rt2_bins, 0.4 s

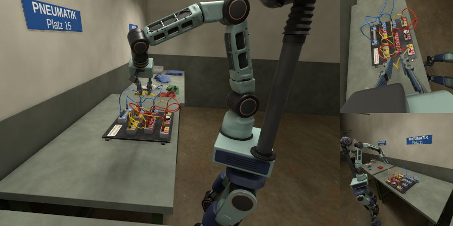R 473 67 1198, 23 -54 -81, -92 -38 -1, 28. Base. Camera 22 830 1445, 35 -86 -38, -92 -40 4

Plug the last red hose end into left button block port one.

1 128 128 128 128 128 128 204 128 128 128
